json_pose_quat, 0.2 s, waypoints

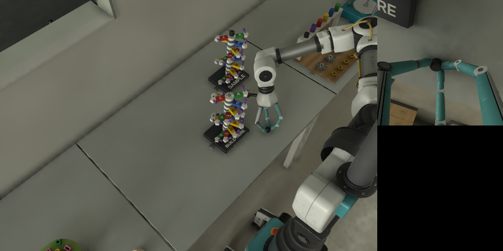R 363 -263 775, -30 5 -95, -15 -99 -1, 14, tips 0 -24 199, 6 4 200, -6 5 200. Base. Camera 35 449 1936, 42 -35 -84, -70 -71 -6
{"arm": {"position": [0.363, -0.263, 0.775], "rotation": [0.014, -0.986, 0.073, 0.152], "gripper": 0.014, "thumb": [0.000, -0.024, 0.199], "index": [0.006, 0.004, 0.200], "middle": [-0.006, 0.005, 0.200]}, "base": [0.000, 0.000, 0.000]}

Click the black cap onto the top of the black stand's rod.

{"arm": {"rotation": [0.010, -0.986, 0.073, 0.150], "gripper": 0.000, "thumb": [0.000, -0.016, 0.197], "index": [0.004, -0.004, 0.198], "middle": [-0.003, -0.003, 0.198]}}
